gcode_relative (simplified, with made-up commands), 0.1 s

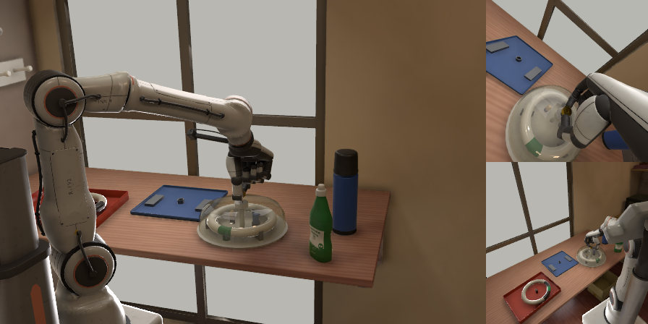R 513 -160 863, -1 1 -100, 98 18 -1, 9, tips 25 45 154, 25 86 156, 9 64 89, -14 60 79, -31 59 72. Base. Camera -749 -806 1433, 85 43 -31, 44 -90 -3

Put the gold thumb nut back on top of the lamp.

G91 G1 X-0.5 Y0.5 Z-2.8 A0.0 B0.0 C0.0 S0.0
